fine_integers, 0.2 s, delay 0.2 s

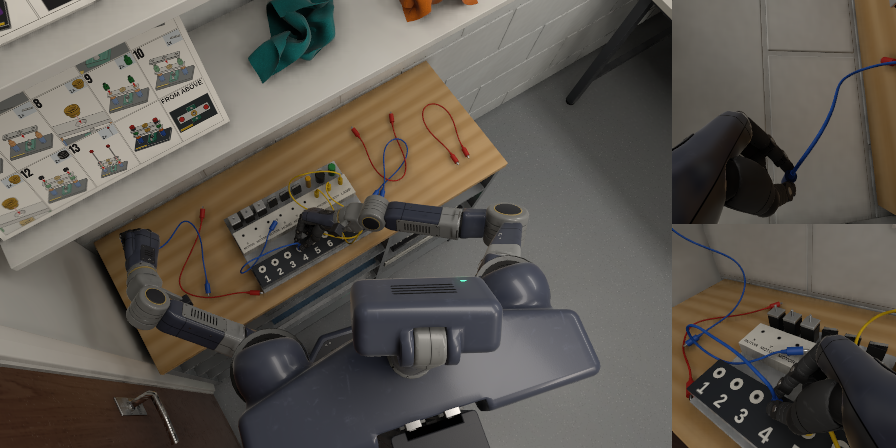R 413 91 74, -33 57 -75, 87 49 0, 0, tips 17 37 125, 19 53 126, 7 45 64, -10 42 56, -22 42 51. L 478 469 229, 51 56 -65, -81 57 -15, 1, tips 10 -35 124, 16 -57 126, 7 -45 63, -10 -43 56, -22 -42 51. Base. Camera -8 133 1444, 31 -10 -95, -30 -96 1
41296,9133,7412,-12470,-21440,-4678,0,1700,3682,12546,1858,5344,12638,658,4515,6370,-1022,4237,5649,-2201,4181,5117,47751,46920,22944,-11341,20084,3325,82,965,-3520,12415,1640,-5706,12611,657,-4499,6289,-1015,-4317,5591,-2163,-4210,5093,0,0,0

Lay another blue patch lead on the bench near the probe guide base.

41143,9196,7048,-12464,-21473,-4626,0,1607,5155,12052,1935,3733,12012,660,4516,6352,-1045,4218,5703,-2137,4133,5181,50207,48887,13359,-10651,20885,3887,0,1406,-5399,11720,1898,-3860,11911,646,-4431,6323,-1026,-4327,5549,-2140,-4124,5078,0,2,0
